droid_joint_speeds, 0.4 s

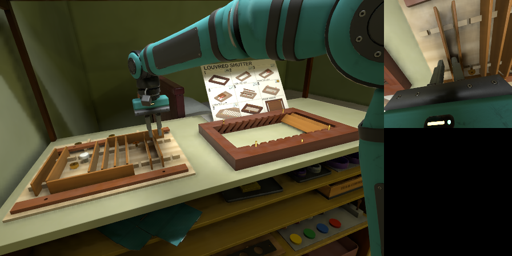R joints -39 10 90 0 80 23, 601 437 84, 0 0 -100, -27 96 0, 20. Base. Camera -43 322 346, 93 -2 -37, -4 -100 -7

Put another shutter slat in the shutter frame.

[0.00, 0.01, 0.05, 0.00, -0.06, 0.00, 0.82, 0.000, 0.000, 0.000]
